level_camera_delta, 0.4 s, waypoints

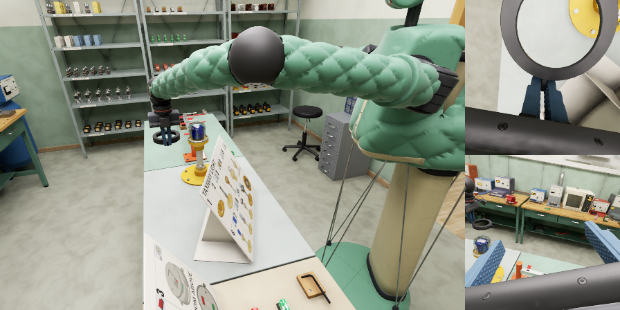R 31 144 1519, -90 7 -43, -42 -37 83, 110. L -263 423 936, 0 100 0, 96 0 28, 7. Base. Camera 1474, -1 46 89, 100 2 0

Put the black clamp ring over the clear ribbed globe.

R500500500 L568438579500500499493 B500500500
